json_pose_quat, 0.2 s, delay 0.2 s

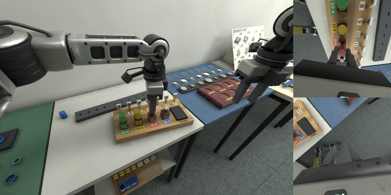R 400 -322 1002, 0 0 -100, 0 -100 0, 40. L 453 -38 935, 0 0 -100, 100 2 0, 24. Base. Camera 126 -3 1240, 78 -3 -63, -4 -100 0
{"right": {"position": [0.400, -0.322, 1.002], "rotation": [0.002, 1.000, 0.002, 0.000], "gripper": 0.040}, "left": {"position": [0.453, -0.038, 0.935], "rotation": [0.001, -0.699, -0.716, 0.001], "gripper": 0.024}, "base": [0.000, 0.000, 0.000]}

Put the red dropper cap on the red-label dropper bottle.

{"left": {"position": [0.453, -0.038, 0.926], "gripper": 0.020}}
